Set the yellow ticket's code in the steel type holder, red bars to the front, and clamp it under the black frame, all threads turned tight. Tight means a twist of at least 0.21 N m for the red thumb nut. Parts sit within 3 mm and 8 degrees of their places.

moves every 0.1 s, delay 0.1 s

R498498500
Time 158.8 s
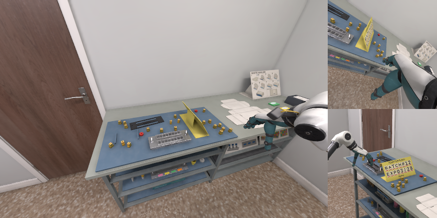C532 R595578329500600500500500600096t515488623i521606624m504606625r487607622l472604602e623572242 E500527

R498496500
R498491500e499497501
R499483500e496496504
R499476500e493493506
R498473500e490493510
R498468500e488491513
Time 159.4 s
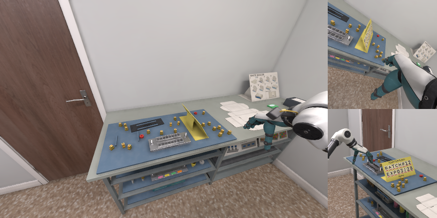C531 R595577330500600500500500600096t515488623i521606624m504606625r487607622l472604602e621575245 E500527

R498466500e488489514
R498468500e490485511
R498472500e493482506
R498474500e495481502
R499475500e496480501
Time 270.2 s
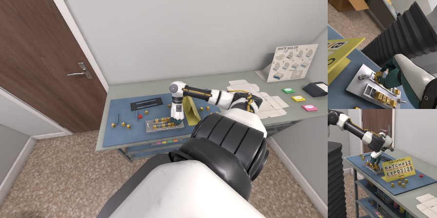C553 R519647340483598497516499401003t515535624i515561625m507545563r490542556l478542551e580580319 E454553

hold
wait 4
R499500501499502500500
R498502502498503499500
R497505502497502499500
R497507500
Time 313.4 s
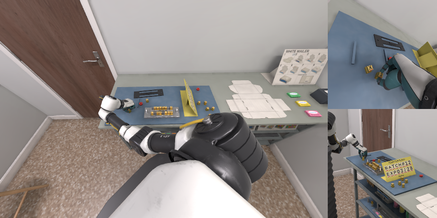C553 R435658372500600500549500587007t515531624i515563625m507544574r490540566l478539560e479606292 E454553

Rt500499500i500498500
Rt501504499i501497499
Rt501509497i501492497m500500497r500500498l501501498
R500498498t502513496i502489496r500500497
R501493498501499500500t501512496m500500497l501501497
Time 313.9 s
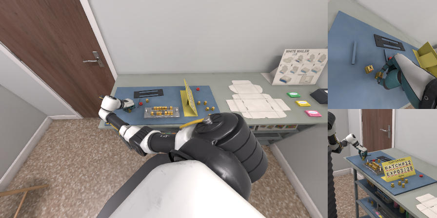C553 R435659372500600500549500587004t515533624i516560625m507544574r490540565l479539559e479606292 E454553

R504487498t501512496m500500497r500500497
R513475497500496500500m500500497r500500497l500500498
R525467495500494499500m500500497l500500498
R540463493500491499500t501511497i501489496m500500497r500500497l500500498
R550466492500489500500
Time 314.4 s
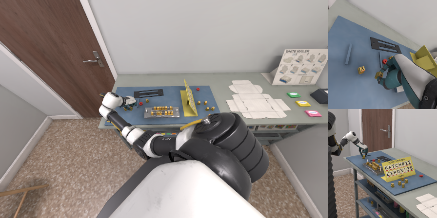C553 R441649371500600501543499590003t515534624i516560625m507544568r490540560l479540555e483610289 E454553

R561473491500486500500m500500497r500501497l500501498
R569481490500483500500
R576489489500482500500m500500497l500501498
R578494489500481500500r499501498l500501498
R574497489501482500500
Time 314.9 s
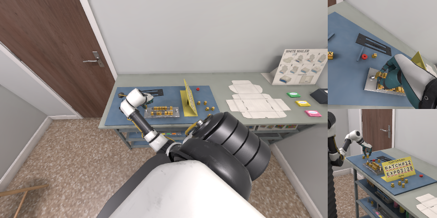C553 R469641368500600500522500597003t515534624i516560625m507544565r490541557l478541553e507623283 E454553

R565499489501484499500m500501499r500501499
R549505491500488499500
R533513493499492500500
R517516496499496500500
R507514498500498500500
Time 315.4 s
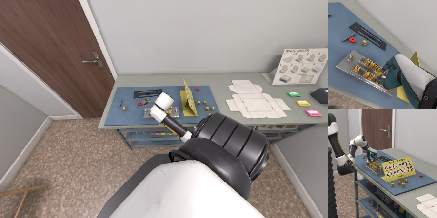C553 R497644363500600500498500600004t515534624i516560625m507545563r490542556l478542551e550622285 E454553

R500509500
hold
hold
R499499500
hold
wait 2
